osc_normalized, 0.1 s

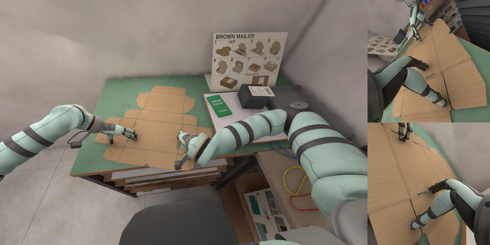R 388 -53 13, 3 1 -100, 96 26 3, 81, tips 12 -11 103, 18 89 104, 3 90 105. L 452 204 13, 0 -3 -100, -9 100 -3, 81, tips 12 11 103, 18 -89 104, 3 -90 105. Base. Head -8 44. Camera 156 -11 503, 59 -10 -80, -14 -99 2

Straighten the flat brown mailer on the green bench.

[0.009, 0.005, -0.007, 0.002, -0.004, 0.014, -1.00, 0.000, 0.000, 0.000, 0.000, 0.000, 0.000, 0.000, 0.000, 0.000, -0.001, 0.003, -0.006, -0.001, 0.000, 0.009, -1.00, 0.000, 0.000, 0.000, 0.000, 0.000, 0.000, 0.000, 0.000, 0.000, 0.000, 0.000, 0.000, 0.000, 0.000]
